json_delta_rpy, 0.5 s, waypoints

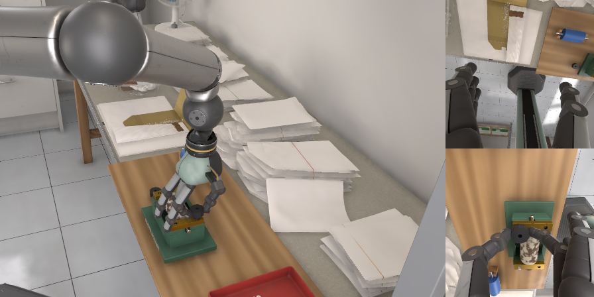R 513 -350 113, -1 -1 -100, -100 -2 1, 23, tips 0 -21 144, 23 80 145, 0 20 146, -23 80 144. L 544 132 320, 0 0 -100, 0 -100 0, 126, tips 0 76 145, 23 -74 147, 0 -74 147, -23 -74 147. Base. Camera 174 -1005 726, 43 73 -53, 88 -48 6

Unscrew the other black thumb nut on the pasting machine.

{"right": {"position": {"x": 1.0, "y": 1.6, "z": 1.3}, "rotation": {"roll": 0.6, "pitch": -0.1, "yaw": 66.2}, "grip": 0.06, "thumb": {"thumb_x": 0.0, "thumb_y": 9.7, "thumb_z": -3.2}, "index": {"index_x": 0.0, "index_y": -0.4, "index_z": 0.2}, "middle": {"middle_x": 0.0, "middle_y": -15.2, "middle_z": -5.6}, "ring": {"ring_x": 0.0, "ring_y": -2.7, "ring_z": 1.0}}, "left": {"position": {"x": 0.1, "y": 0.5, "z": -0.1}}, "base": {"forward": -0.1, "left": 0.2, "turn_left": 0.0}}
